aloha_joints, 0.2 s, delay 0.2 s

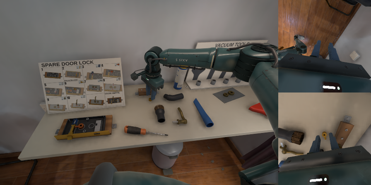R joints 93 36 -102 84 -87 80 -60, 526 -186 36, 0 0 -100, 95 32 0, 30. L joints 96 90 -89 90 90 -97 95, 371 558 112, 0 1 -100, 100 7 0, 26. Torso joints 253. Base. Head -14 41. Camera 111 -21 443, 73 -19 -66, -25 -97 0
[1.670, 1.563, -1.554, 1.573, 1.564, -1.685, 1.652, 0.24, 1.624, 0.622, -1.773, 1.472, -1.510, 1.404, -1.051, 0.27, 0.253, 0.000, 0.000, 0.000, -0.249, 0.720]

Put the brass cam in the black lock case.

[1.670, 1.563, -1.554, 1.573, 1.564, -1.684, 1.652, 0.24, 1.591, 0.615, -1.783, 1.462, -1.532, 1.373, -1.042, 0.27, 0.253, 0.000, 0.000, 0.000, -0.249, 0.720]
